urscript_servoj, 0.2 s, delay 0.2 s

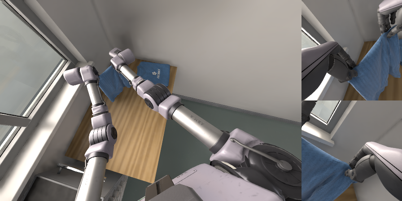R joints 63 -18 22 -4 -30 -8, 807 -25 348, 33 7 -94, 88 34 34, 4, tips 18 31 125, 21 50 126, 5 49 127, -11 48 122, -28 49 109. L joints 48 -11 59 -4 -65 9, 740 134 346, 8 -17 -98, -100 -1 -8, 4, tips 14 -30 124, 21 -48 125, 5 -49 127, -11 -50 123, -28 -49 109. Torso joints 629. Base. Camera 210 -24 936, 33 -16 -93, -43 -90 0
servoj([1.1052, -0.3055, 0.3825, -0.0735, -0.5187, -0.1350]) # right
rq_move(244) # right
set_thumb([0.018, 0.031, 0.125]) # right
set_index([0.021, 0.050, 0.126]) # right
set_middle([0.005, 0.049, 0.127]) # right
set_ring([-0.011, 0.048, 0.122]) # right
set_little([-0.028, 0.049, 0.109]) # right
servoj([0.8375, -0.2001, 1.0264, -0.0780, -1.1297, 0.1655]) # left
rq_move(245) # left
set_thumb([0.014, -0.030, 0.124]) # left
set_index([0.021, -0.048, 0.125]) # left
set_middle([0.005, -0.049, 0.127]) # left
set_ring([-0.011, -0.050, 0.123]) # left
set_little([-0.028, -0.049, 0.109]) # left
set_torso([0.629])
set_base([0.000, 0.000, 0.0000])

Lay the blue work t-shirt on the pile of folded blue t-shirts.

servoj([1.1103, -0.3049, 0.3739, -0.0718, -0.5142, -0.1360]) # right
rq_move(255) # right
set_thumb([0.020, 0.070, 0.106]) # right
set_index([0.019, 0.027, 0.114]) # right
set_middle([0.005, 0.037, 0.119]) # right
set_ring([-0.011, 0.046, 0.122]) # right
set_little([-0.029, 0.049, 0.109]) # right
servoj([0.8392, -0.1996, 1.0250, -0.0790, -1.1307, 0.1656]) # left
rq_move(254) # left
set_thumb([0.020, -0.070, 0.105]) # left
set_index([0.019, -0.027, 0.114]) # left
set_middle([0.005, -0.036, 0.119]) # left
set_ring([-0.011, -0.047, 0.122]) # left
set_base([0.020, -0.076, 0.0677])
